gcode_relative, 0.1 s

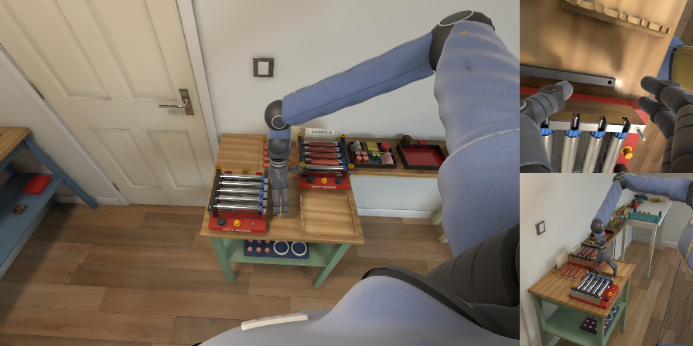R 583 -260 80, -18 3 -98, -96 21 18, 90, tips 0 -57 177, 15 55 178, -15 56 178. Base. Head -19 51. Camera 130 -32 868, 59 -20 -78, -33 -94 0

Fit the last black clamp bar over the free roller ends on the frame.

G91 G1 X-0.2 Y-0.2 Z-1.9 A0.0 B0.0 C0.0 S89.9
